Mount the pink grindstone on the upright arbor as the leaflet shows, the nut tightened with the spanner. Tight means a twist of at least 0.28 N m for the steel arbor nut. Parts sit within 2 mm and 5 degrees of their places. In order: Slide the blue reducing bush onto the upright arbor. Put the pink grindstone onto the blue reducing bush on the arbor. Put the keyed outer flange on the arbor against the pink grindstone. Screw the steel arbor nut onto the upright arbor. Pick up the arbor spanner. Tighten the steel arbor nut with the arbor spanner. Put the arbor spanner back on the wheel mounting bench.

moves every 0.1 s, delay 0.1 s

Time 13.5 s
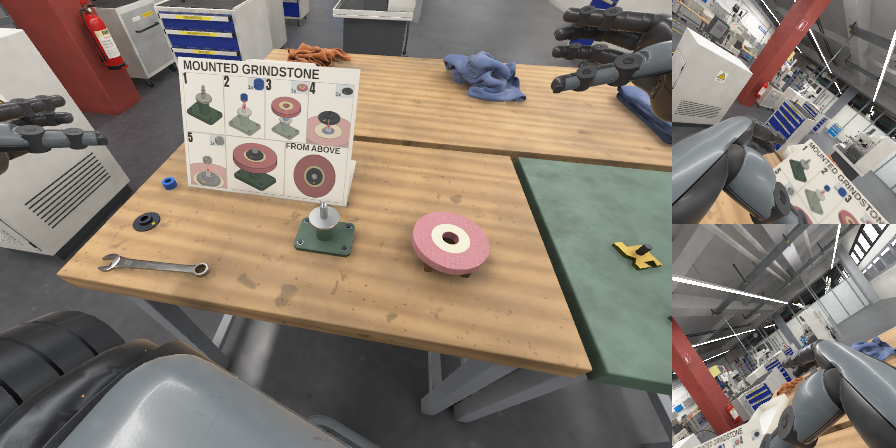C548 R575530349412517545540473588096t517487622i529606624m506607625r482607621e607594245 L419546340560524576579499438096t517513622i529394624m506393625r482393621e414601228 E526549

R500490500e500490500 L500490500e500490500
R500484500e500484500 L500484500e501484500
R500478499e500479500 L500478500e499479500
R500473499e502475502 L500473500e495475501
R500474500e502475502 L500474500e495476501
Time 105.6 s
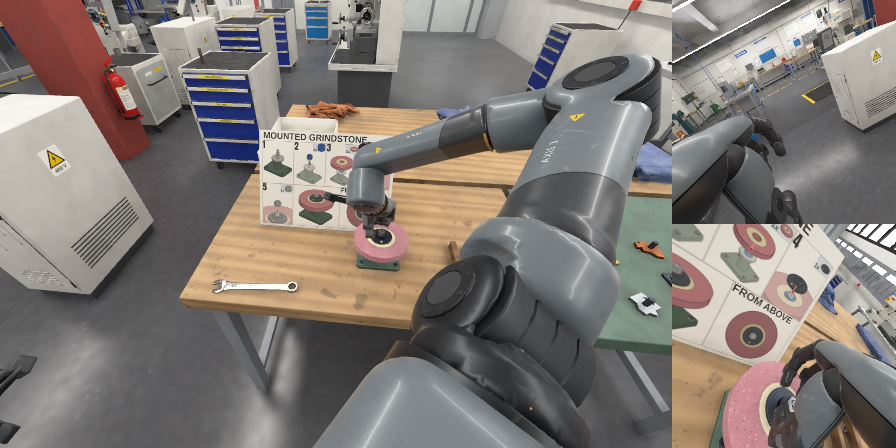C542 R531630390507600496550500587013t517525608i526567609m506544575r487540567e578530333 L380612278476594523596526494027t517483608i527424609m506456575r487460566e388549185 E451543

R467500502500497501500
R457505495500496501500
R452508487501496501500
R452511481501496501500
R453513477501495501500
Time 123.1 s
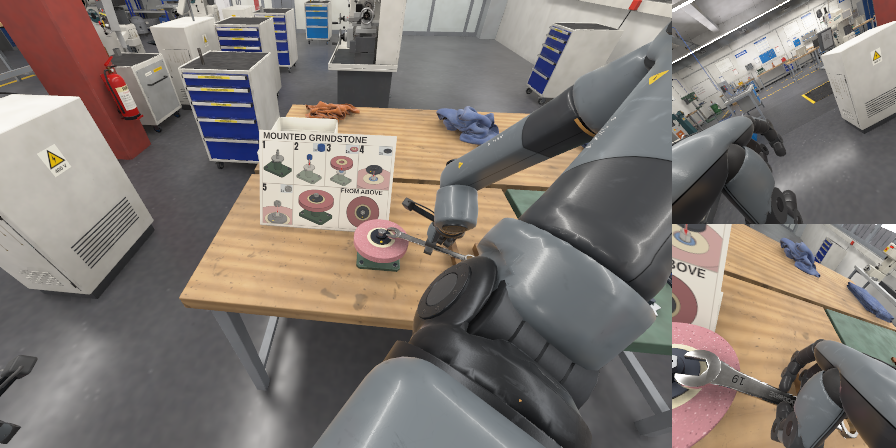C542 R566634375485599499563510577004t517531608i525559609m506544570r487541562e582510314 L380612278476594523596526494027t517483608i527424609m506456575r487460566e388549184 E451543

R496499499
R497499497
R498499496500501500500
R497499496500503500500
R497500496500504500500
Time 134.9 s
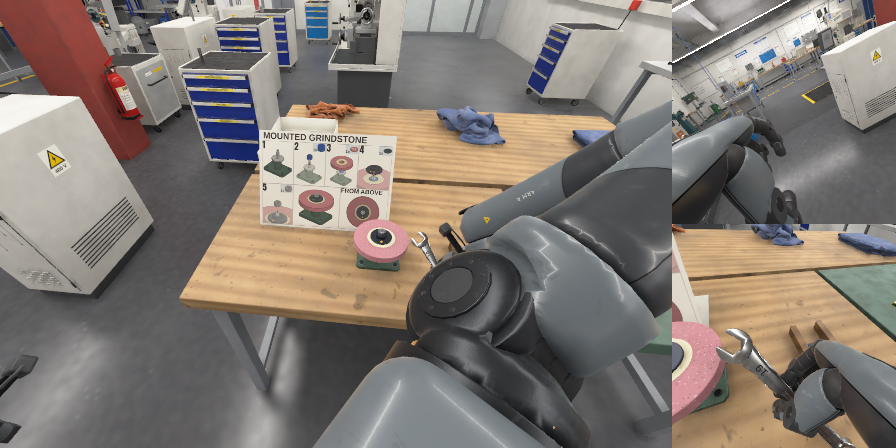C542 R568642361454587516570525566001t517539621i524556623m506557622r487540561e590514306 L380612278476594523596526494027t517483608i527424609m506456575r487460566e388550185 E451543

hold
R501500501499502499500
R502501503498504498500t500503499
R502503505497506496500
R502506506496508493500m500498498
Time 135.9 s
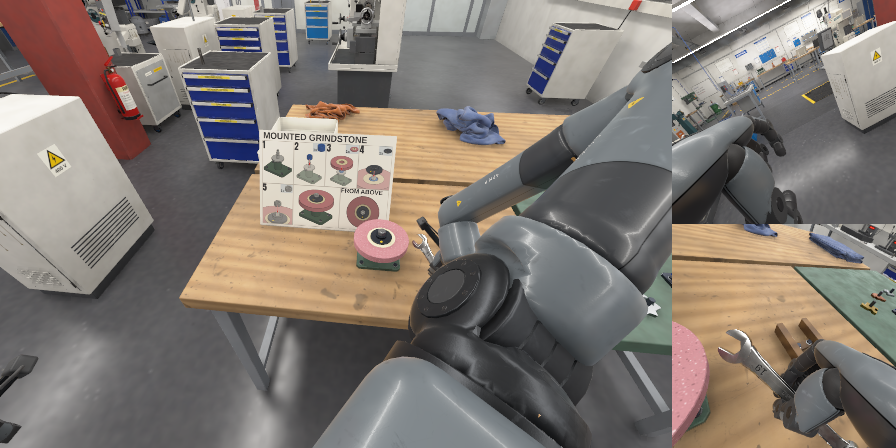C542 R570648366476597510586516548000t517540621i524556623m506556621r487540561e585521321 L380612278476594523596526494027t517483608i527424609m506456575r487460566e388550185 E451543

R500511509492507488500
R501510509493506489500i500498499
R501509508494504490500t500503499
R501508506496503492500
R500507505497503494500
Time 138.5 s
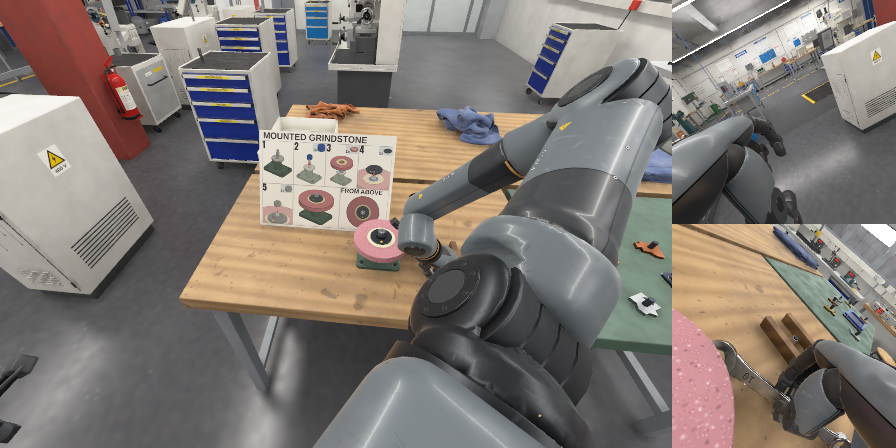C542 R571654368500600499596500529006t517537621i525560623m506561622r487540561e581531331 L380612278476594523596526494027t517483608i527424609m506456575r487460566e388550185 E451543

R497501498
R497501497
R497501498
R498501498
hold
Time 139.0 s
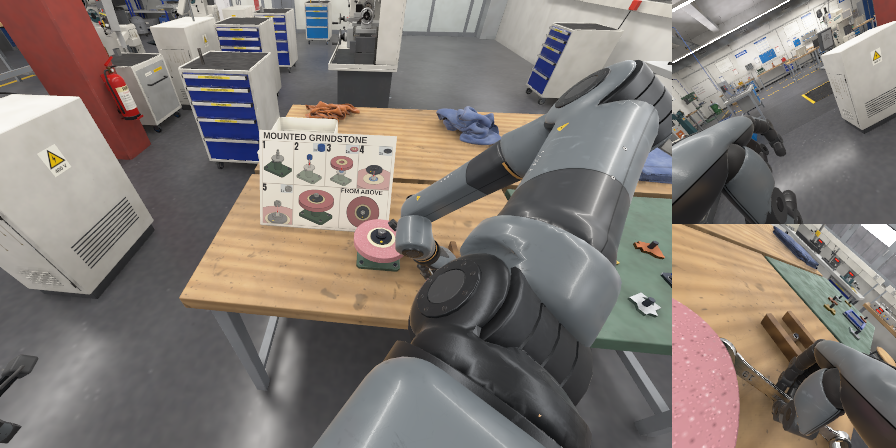C542 R569654367500600499596500529006t517537621i525560623m506560622r487540561e581532332 L380612278476594523596526494027t517483608i527424609m506456575r487460566e388550185 E451543

Rt500497501i500502500m500502501r500500502
Rt499495503i500501501m500501502r500500505
Rt500498502i500499501m500499502r500500505
Rm500497501
Rt500504500i500496500m500496500
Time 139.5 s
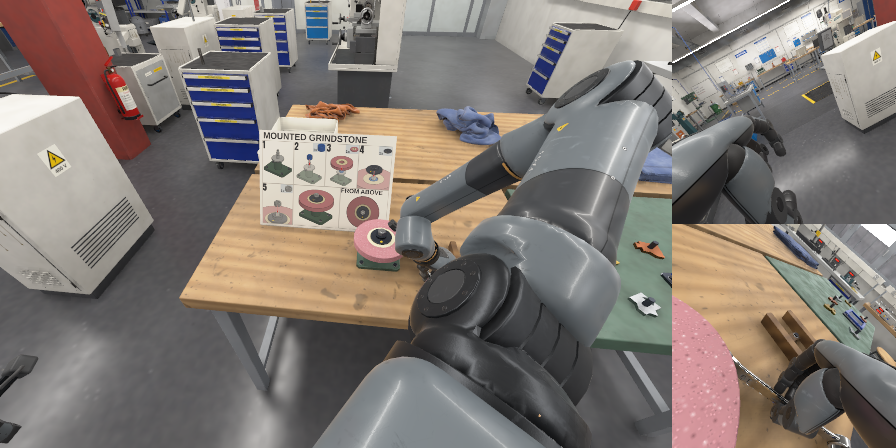C542 R569654367500600499596500529009t517534623i525560625m506560624r487540566e581532332 L380612278476594523596526494027t517483608i527424609m506456575r487460566e388550185 E451543

Ri500495500m500495500
Rt500501500m500495500
Rt500498500i500495500m500495500
Ri500495500m500500499
Rt501512496i500495498m500496497r500500499
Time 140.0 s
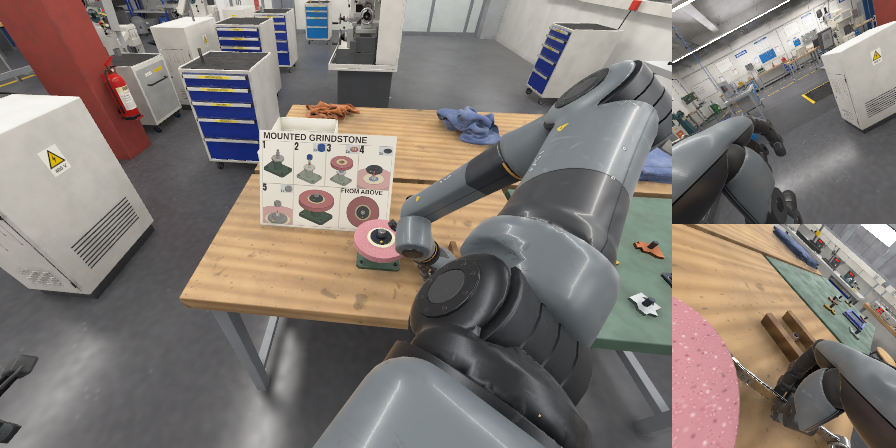C542 R569654367500600499596500529004t517534623i524555625m506555625r487540567e581532332 L380612278476594523596526494027t517483608i527424609m506456575r487460566e388550185 E451543

Rt503524491i499491495m500492495r500500497
Rt504532485i499487493m500486493
Rt504529487r500500497
Rr500500497
Ri499485493r500500497
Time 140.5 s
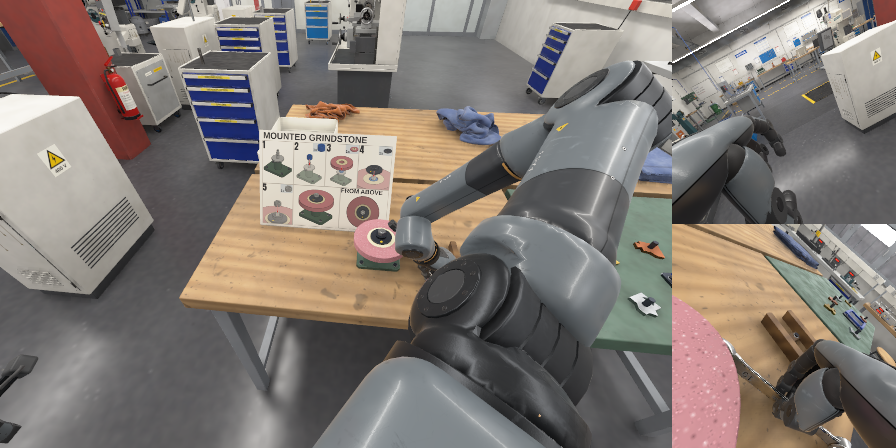C542 R569654367500600499596500529000t517539622i524554624m506554624r487540563e581532332 L380612278476594523596526494027t517483608i527424609m506456575r487460566e388550185 E451543

Rm500486492r500500497
hold
Rr500501497
hold
R499499500
Rr500501498
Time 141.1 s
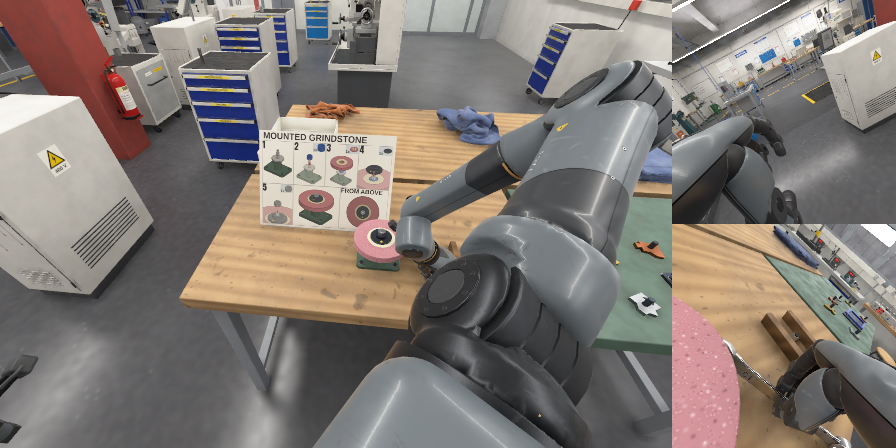C542 R569654367500600499596500529000t517539623i524554624m506554624r487541558e581532332 L380612278476594523596526494027t517483608i527424609m506456575r487460566e388550185 E451543

hold
hold
R502492499499499504500
R504483499497499508500
R506474498496499512500
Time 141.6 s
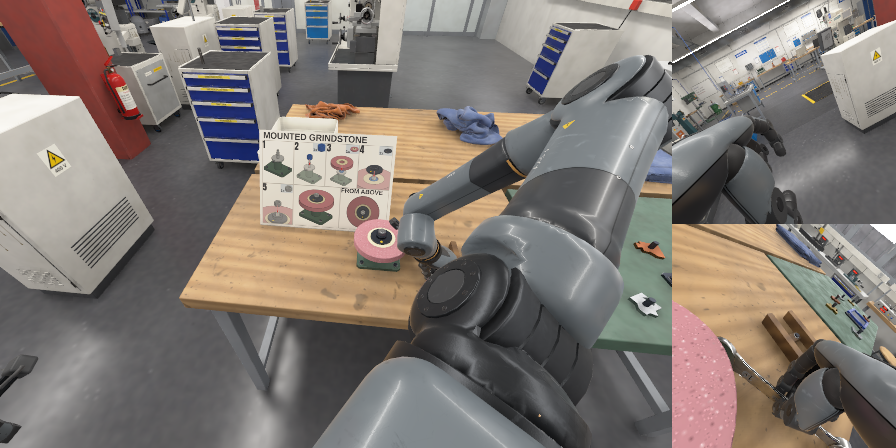C542 R570652367496600498595504530000t517539623i524554624m506554624r486542556e582530330 L380612278476594523596526494027t517483608i527424609m506456575r487460566e388550184 E451543

R507468498495499515500e513470465
R507467499495499515500e513473463
R506470500496498515500
R505478500494497516500
R503485501493496517500
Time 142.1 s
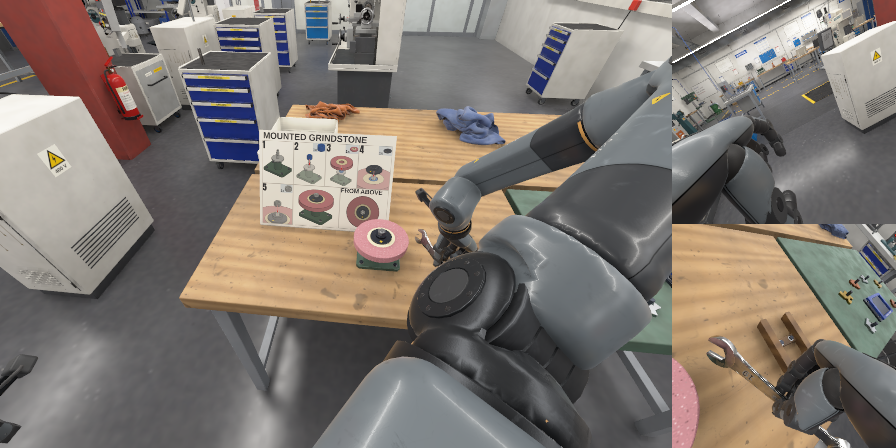C542 R572637366471595489590531530000t517539623i524554624m506554624r486542556e587516314 L380612278476594523596526494027t517483608i527424609m506456575r487460566e388550185 E451543

R503489502493495517500
R503489502493495517500
R503489502492495517500
R502490501492495517500
R501492501493495516500
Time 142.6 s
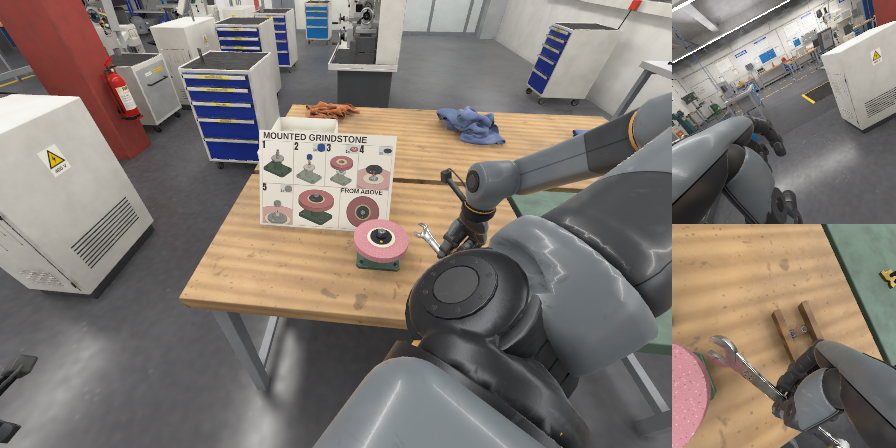C542 R572631367445579473573561531000t517539622i524555624m506554624r486542556e591517306 L380612278476594523596526494027t517483608i527424609m506456575r487460566e388550185 E451543

R500493501493495516500
R499495500493495517500
R497496499493496517500
R493498498492497516500
R488500496491499516500e495509518
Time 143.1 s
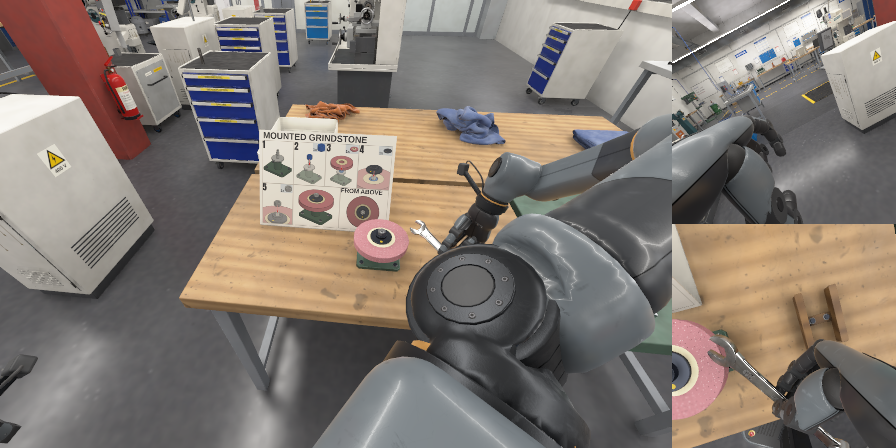C542 R570627366425552458545586525000t517539622i524555624m506554624r486542556e594525309 L380612278476594523596526494027t517483608i527424609m506456575r487460566e388550185 E451543

R483505494491500516500e492508522
R480509493491500516500e489508524
R478510493491501516500e487509526
R479511492491501515500e485509526
R481510493493501513500
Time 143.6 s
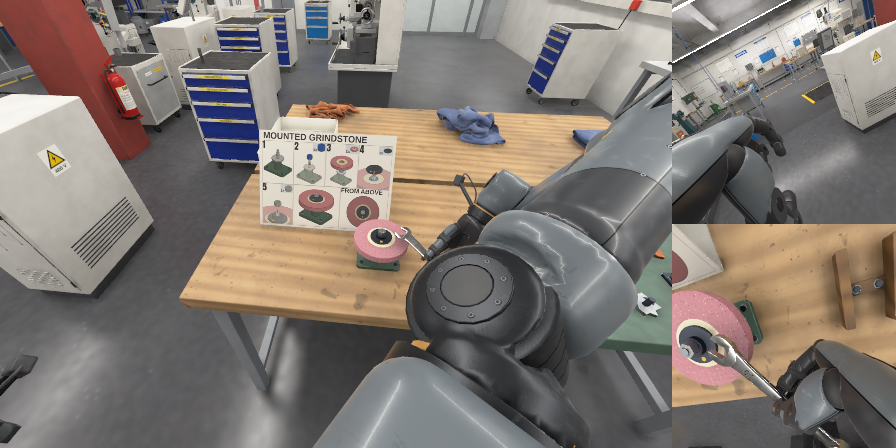C542 R560630363415523453520597511000t517539622i524555624m506554624r486542556e590528320 L380612278476594523596526494027t517483608i527424609m506456575r487460566e388550185 E451543

R484509494494501510500
R491504497497501506500
hold
hold
hold
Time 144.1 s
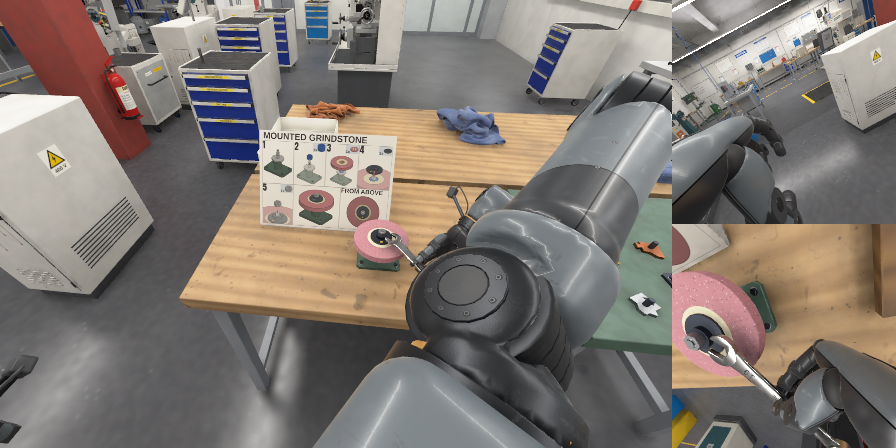C542 R555632361412509453507600504000t517539622i524555624m506554624r486542556e585533328 L380612278476594523596526494027t517483608i527424609m506456575r487460566e388550185 E451543

R499500499502499500500t504526488m500485492r500501500
R498501499504499501500
R497500500504499502500
R496500501
R495500502
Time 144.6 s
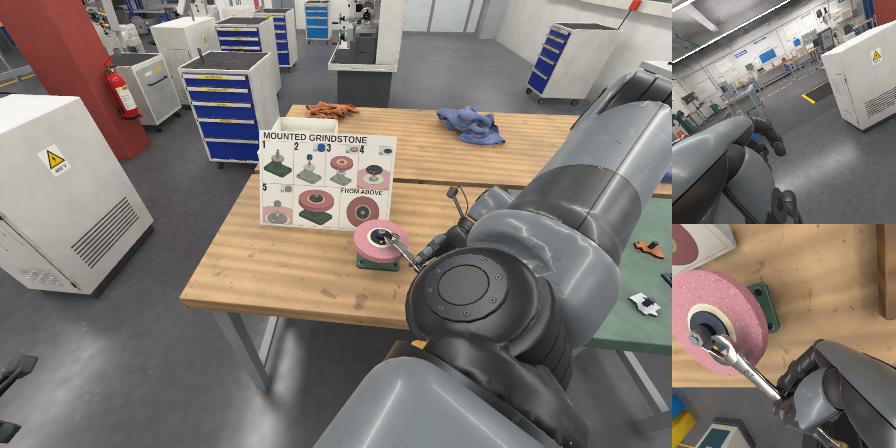C542 R554632361413509452506599509000t517539623i524555624m506554624r486543556e585532328 L380612278476594523596526494027t517483608i527424609m506456575r487460566e388550185 E451543

R495500503
R496500503
R498499502
R499499501
hold
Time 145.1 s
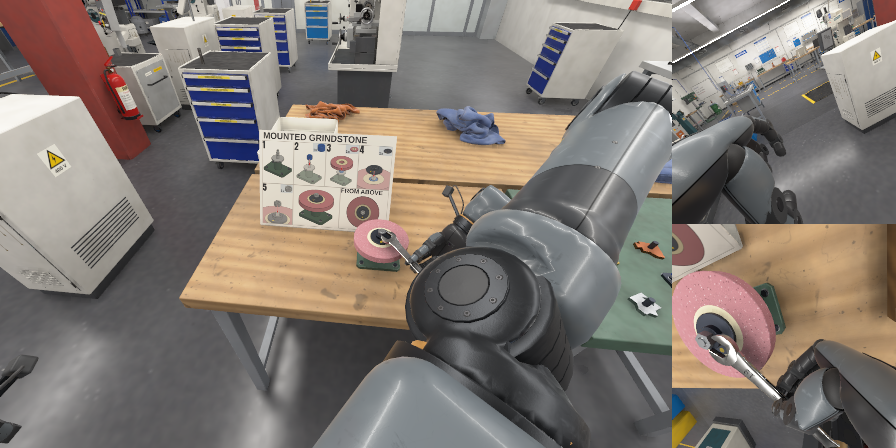C542 R552633362413509452506599509000t517539623i524555624m506554624r486543556e585533328 L380612278476594523596526494027t517483608i527424609m506456575r487460566e388550185 E451543

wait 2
R500500501501500501500
R501499502502499502500
R502499503501498501500
R502500503500497500500
R502500504500496500500
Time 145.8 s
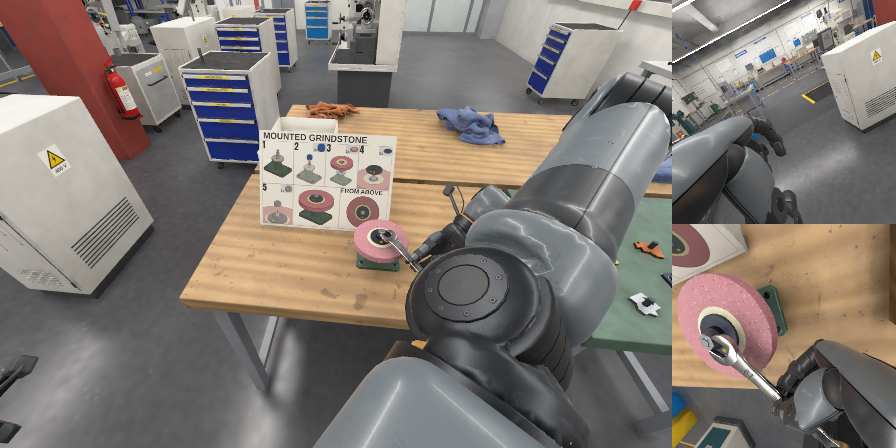C542 R553632364414509451504599510000t517539623i524555624m506554624r486543556e584534330 L380612278476594523596526494027t517483608i527424609m506456575r487460566e388550185 E451543

R503500505500494500500
R503499505500494500500
R502499505500494500500
R501499506500494500500
R499500506500495500500
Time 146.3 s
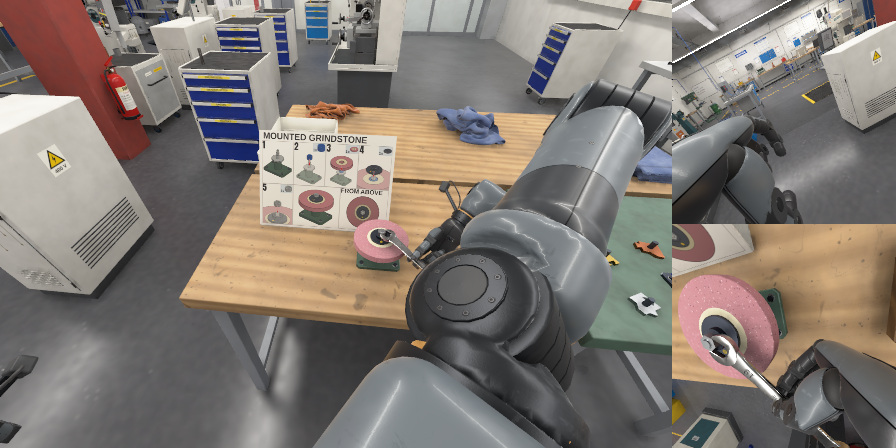C542 R554632365419509443503599511000t517539623i524555624m506554624r486543556e581536333 L380612278476594523596526494027t517483608i527424609m506456575r487460566e388550185 E451543

R497500506501497500500
R496500505500498500500e500505502
R496499504500498500500m500485491
R498500503500498500500
hold
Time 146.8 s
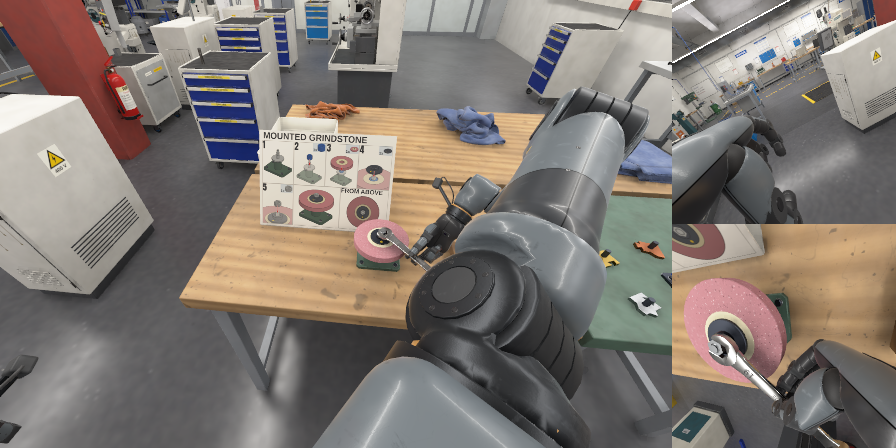C542 R553633368422509438503599511000t517539623i524555624m506554624r486543556e580538335 L380612278476594523596526494027t517483608i527424609m506456575r487460566e388550185 E451543

hold
hold
R499499499500501500500
R498499497500504500500
R496499496500506500500
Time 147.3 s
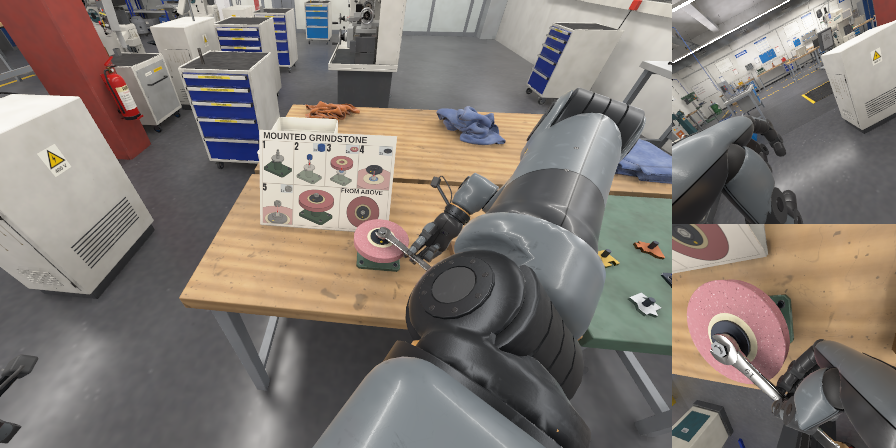C542 R552633368422509439502599511000t517539623i524555624m506554624r486543556e580538335 L380612278476594523596526494027t517483608i527424609m506456575r487460566e388550185 E451543

R496499496500507500500
R495499496500507500500
R495499496500506500500
R495499496500506500500
R495499496500507500500
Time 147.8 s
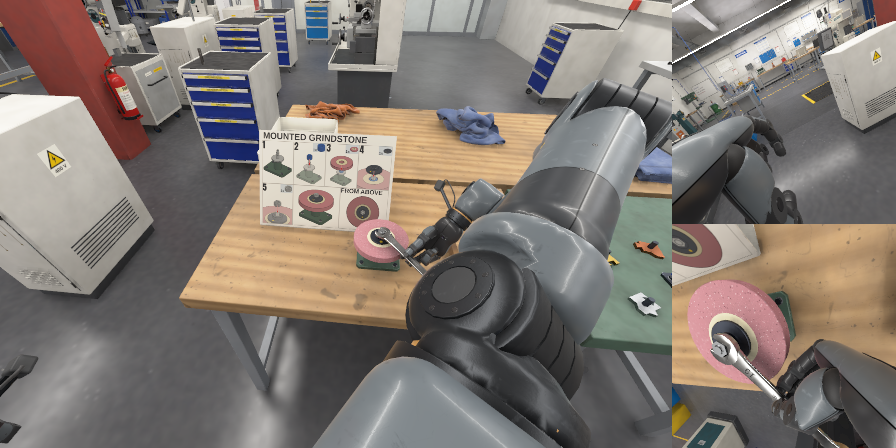C542 R549632367415509449504599510000t517539623i524555624m506554624r486543556e582535331 L380612278476594523596526494027t517483608i527424609m506456575r487460566e388550185 E451543

R496499496500507500500
R496499497500507500500
R495500497500507500500
R495500497500506500500
R495499497500506500500
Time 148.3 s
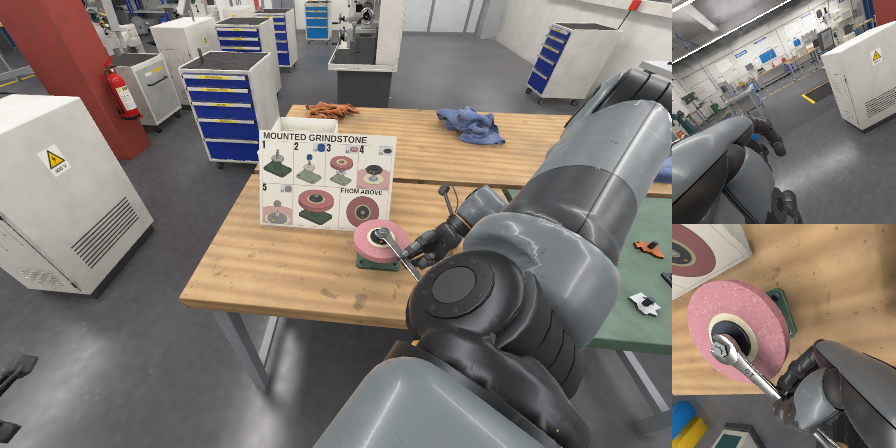C542 R547632365409508460505599509000t517539623i524555624m506554623r486543556e585532328 L380612278476594523596526494027t517483608i527424609m506456575r487460566e388550185 E451543

R495499497501507500500
R494500497501507500500
R495499497500507500500
R494499497500507500500
R495500498500507500500
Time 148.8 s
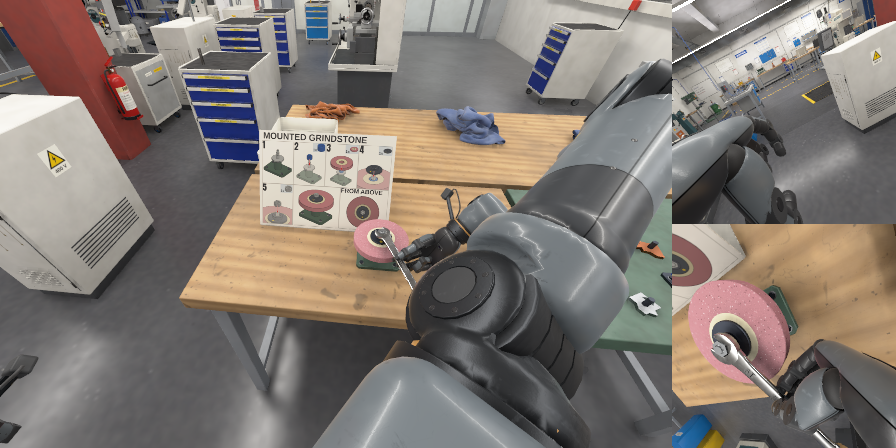C542 R544632364404509472506599509000t517539623i524555624m506554623r486543556e587529324 L380612278476594523596526494027t517483608i527424609m506456575r487460566e388550185 E451543

R495500498500506500500
R495500498500506500500e500494497
R494500498500507500500
R494500498500507500500
R494499498500507500500
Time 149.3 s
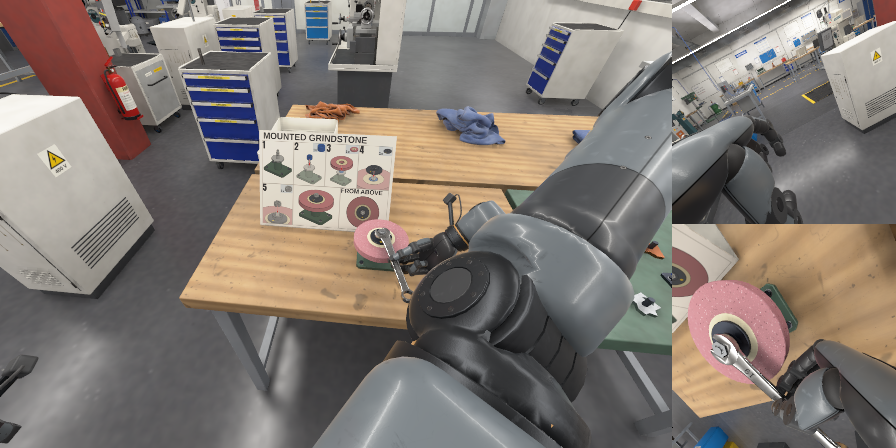C542 R541633363402509484507599509000t517539623i524555624m506554623r486543556e587526322 L380612278476594523596526494027t517483608i527424609m506456575r487460566e388550185 E451543

R495499499500506500500
R496500499500504500500
R498500500
hold
hold
R496499499500506500500
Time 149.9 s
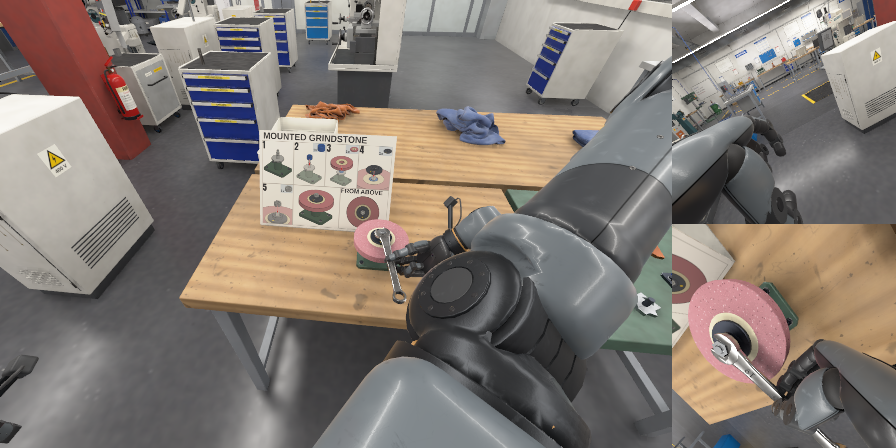C542 R539632363401509491508599508000t517539623i524555624m506554623r486543556e588525321 L380612278476594523596526494027t517483608i527424609m506456575r487460566e388550185 E451543

R491499498500512500500t503525489m500485491
R488499498500514500500
R487499498500514500500
R488500499500514500500
R489500500500513500500e513505481
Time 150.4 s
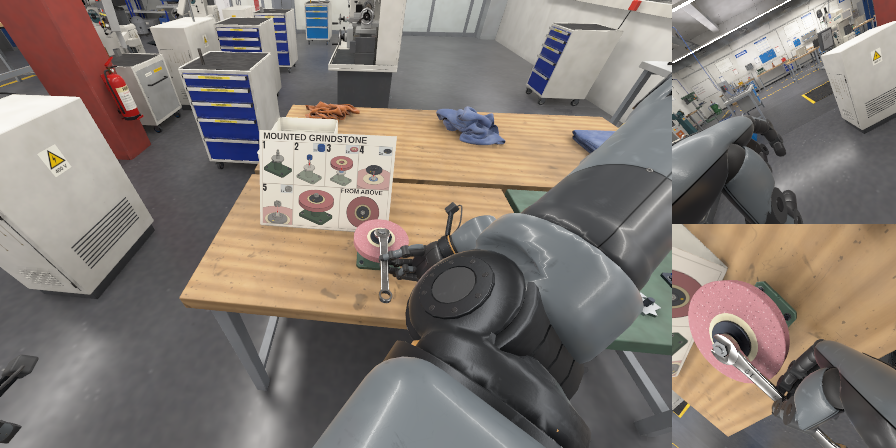C542 R535632363401509510509599506000t517539623i524555624m506553623r486543556e590523317 L380612278476594523596526494027t517483608i527424609m506456575r487460566e388550185 E451543

R493499497500508500500e513507482
R497499494e508504488
R500499490e505500490
R500499487e505500488
R500498484e506500486
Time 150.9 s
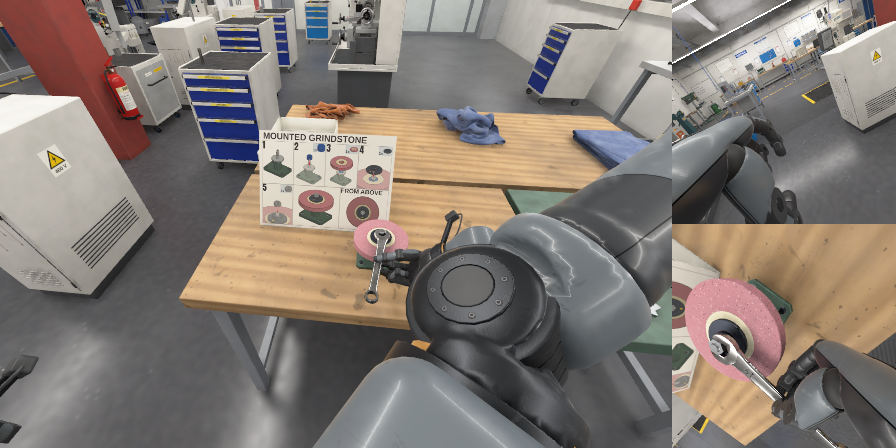C542 R531632361403508522510599505000t517539623i524555624m506553623r486543556e594525309 L380612278476594523596526494027t517483608i527424609m506456575r487460566e388550184 E451543

R501498485500499500500e504499489
R509499492500493500500e497496503
R516500498500487500500
R519501502500483500500
R518501504500482500500
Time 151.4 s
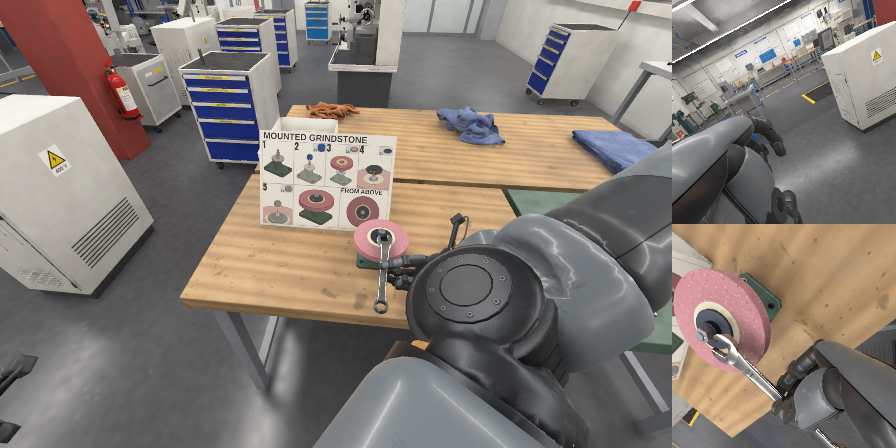C542 R536631356401509509509599507000t517539623i524555624m506553623r486543556e593523310 L380612278476594523596526494027t517483608i527424609m506456575r487460566e388550185 E451543

R518501504500483500500
R518500504500483500500
R518499505500483500500
R518500507500483500500e489507521
R517501509500483500500e488509523
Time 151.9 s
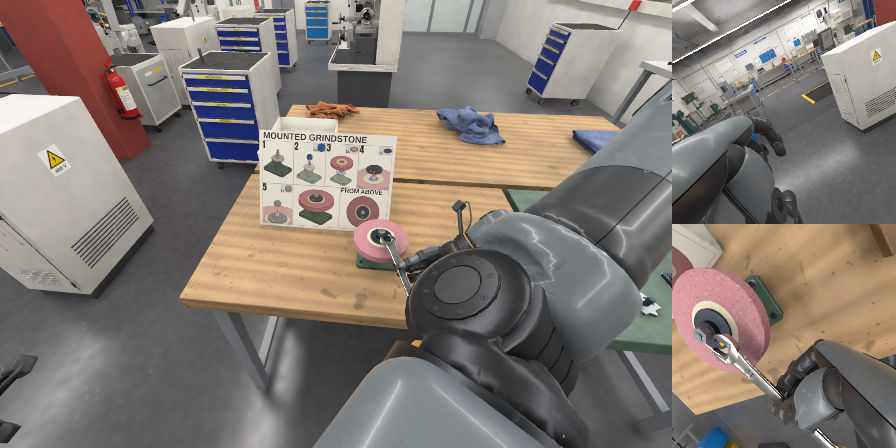C542 R545632357402509481507599509000t517539623i524555624m506553623r486543556e590525318 L380612278476594524596526494027t517483608i527424609m506456575r487460566e388550185 E451543

R516501510500483501500e489512521
R515500511500484501500
R514500510500484500500
R510499508501488500500
R507499506501492501500
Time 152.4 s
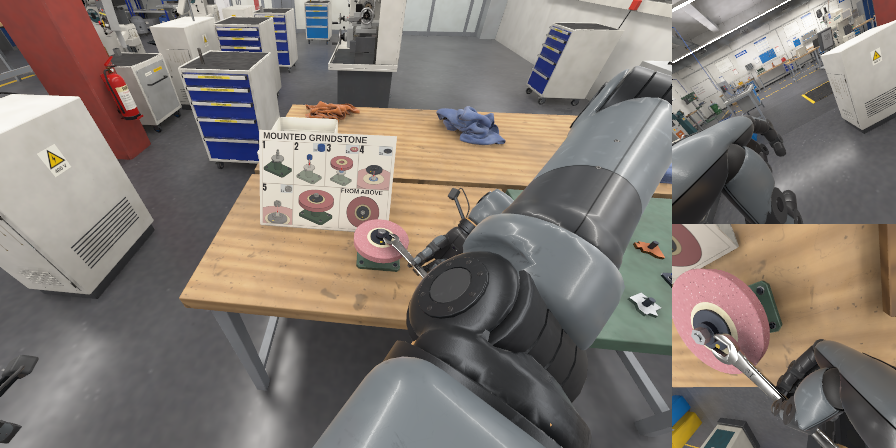C542 R555632361414508450504599510000t517539623i524555624m506553623r486543556e584533329 L380612278476594523596526494027t517483608i527424609m506456575r487460566e388550185 E451543

R504499505501494501500
R504500505501494500500
R504500505501494501500
R503500504500495501500e499508505
R500501503e503506500
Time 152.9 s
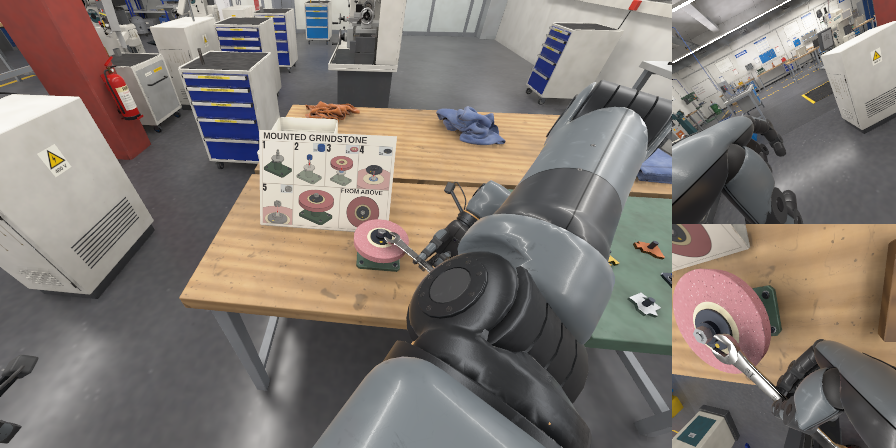C542 R558632364420508440501599512000t517539623i524555624m506553623r486543556e582537332 L380612278476594523596526494027t517483608i527424609m506456575r487460566e388550185 E451543

R498501501
hold
hold
hold
Rt502525489
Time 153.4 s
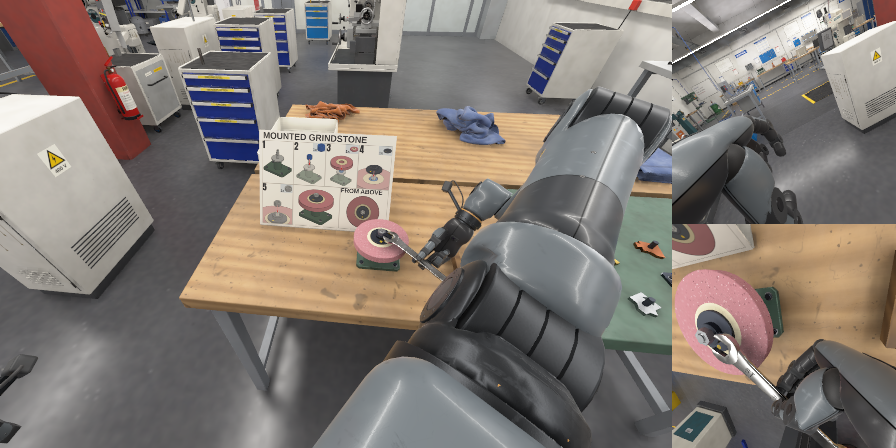C542 R557632364421508439501599512000t517539623i524555624m506553623r486543556e583537332 L380612278476594523596526494027t517483608i527424609m506456575r487460566e388550185 E451543

R500499501501500501500
R499499502501499502500
R499499504501499502500
R498499504
R498500504
